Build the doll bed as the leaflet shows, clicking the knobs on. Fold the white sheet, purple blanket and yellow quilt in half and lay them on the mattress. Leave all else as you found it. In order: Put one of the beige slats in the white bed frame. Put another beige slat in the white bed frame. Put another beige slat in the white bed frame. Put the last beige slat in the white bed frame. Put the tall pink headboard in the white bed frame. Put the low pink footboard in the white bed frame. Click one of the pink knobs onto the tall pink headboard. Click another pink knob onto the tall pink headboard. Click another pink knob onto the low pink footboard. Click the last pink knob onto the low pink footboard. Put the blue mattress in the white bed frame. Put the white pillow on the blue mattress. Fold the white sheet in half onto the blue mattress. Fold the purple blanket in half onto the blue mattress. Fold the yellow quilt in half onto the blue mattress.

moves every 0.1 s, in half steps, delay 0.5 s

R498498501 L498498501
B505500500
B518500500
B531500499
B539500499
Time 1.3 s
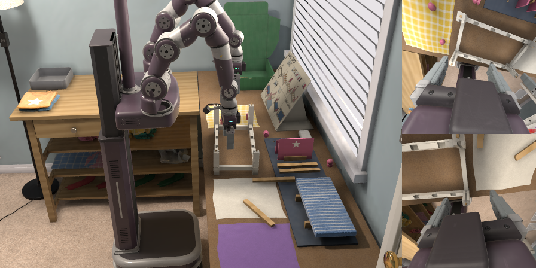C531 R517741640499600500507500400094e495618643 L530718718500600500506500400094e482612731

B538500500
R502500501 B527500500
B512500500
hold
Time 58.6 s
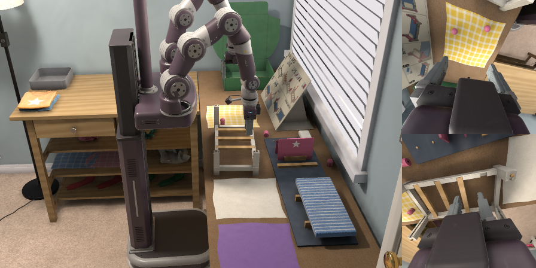C531 R543745667500600501498501400040e517624661 L534728773500600500400500493094e497613758

R576504463499496498500
R578510471
R578518480
R576526487
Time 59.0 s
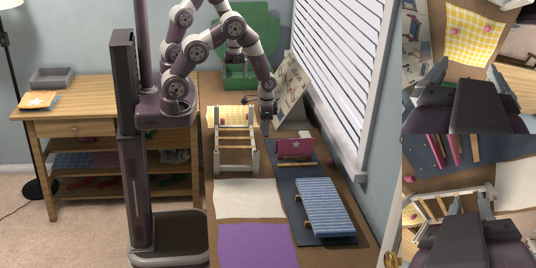C531 R559742659499600501500501400040e522626655 L534728773500600500400500493094e497613758

R571534492499500498503
R555548496
R538558498501500498504
R521564499
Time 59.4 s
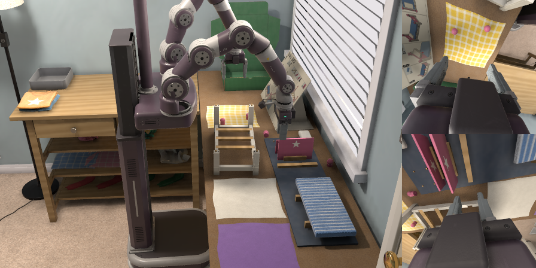C531 R575743651500600501502501400040e530634650 L534728773500600500400500493094e496613758

R508562500
R502546501
R499528502
R498512501
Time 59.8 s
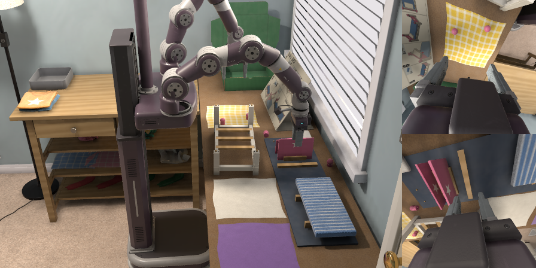C531 R590751649499600500502500400043e539648649 L534728773500600500400500493094e496613758

R498504499501500498504
hold
R498498499500500500497
hold
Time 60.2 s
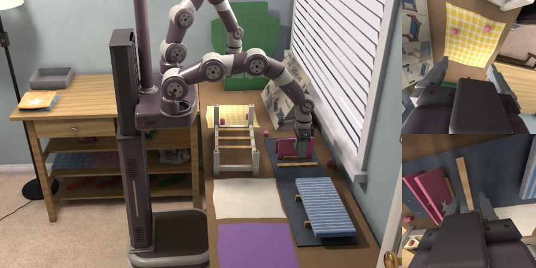C531 R594764649499600500502500400047e543660649 L534728773500600500400500493094e496613758

hold
R500516500 Le512494503
R500532500498500499500
R498534501
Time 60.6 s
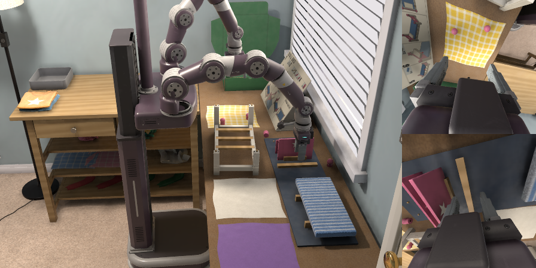C531 R594766649500600501502501400051e543661649 L534728773500600500400500493094e496613758

R498528501
R498512499
hold
R498498499
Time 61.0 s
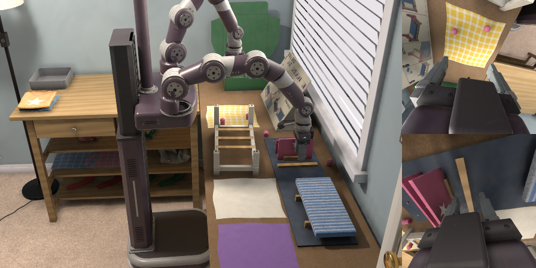C531 R594767649500600500502500400048e543662649 L534728773500600500400500493094e497612758

hold
hold
R498500499
R498502499
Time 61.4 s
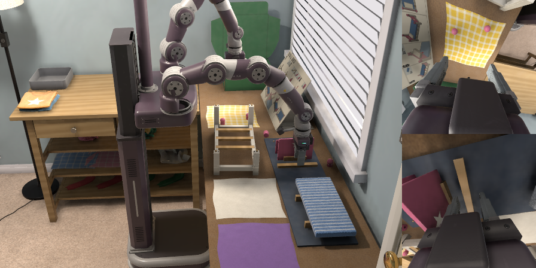C531 R594773649500600500502500400048e544667650 L534728773500600500400500493094e498612758

R498506499
R498508499
R498510499
R498510499
R498510499
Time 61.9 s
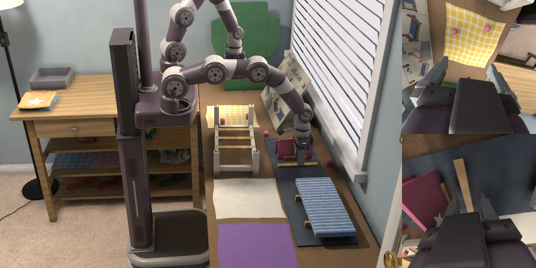C531 R594773649500600500502500400048e544667650 L534728773500600500400500493094e498612758

R498510499501500498500
R498510499
R498508499
R498508499
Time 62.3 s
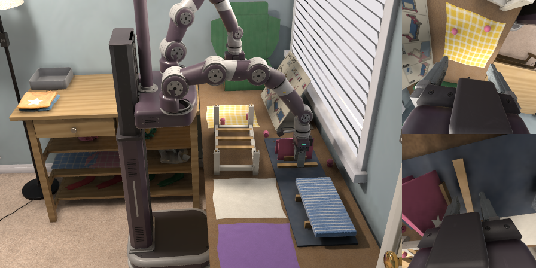C531 R594775649500600500502500400048e545669650 L534728773500600500400500493094e498612758

R498506499
R498502499
hold
hold
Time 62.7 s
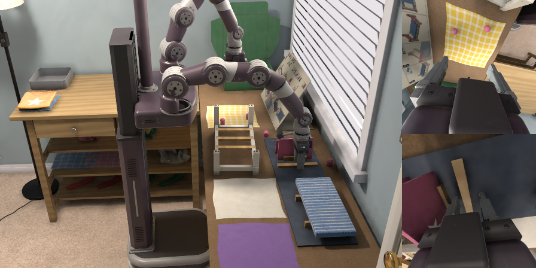C531 R594778649500600500502500400048e545671650 L534728773500600500400500493094e498612758

R498498499502500501484
hold
hold
hold
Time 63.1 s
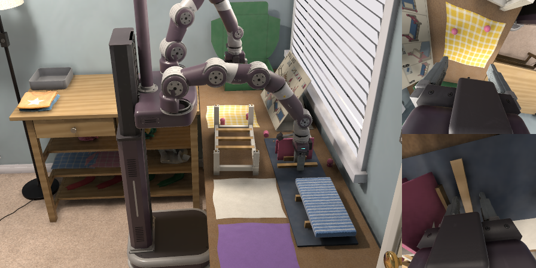C531 R594780649500600500502500400048e545673650 L534728773500600500400500493094e498612758

R498498499500500500484
hold
hold
hold
R498498499498500499490
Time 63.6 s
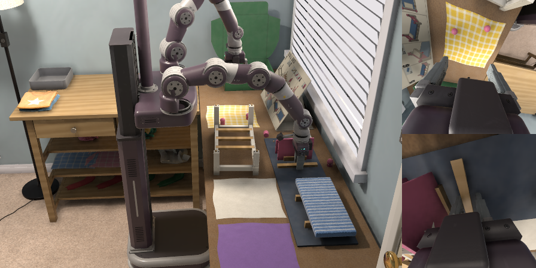C531 R594780649500600501502501400032e545673649 L534728773500600500400500493094e498612758

R498498499498500499490
R498498499500500500491
hold
hold
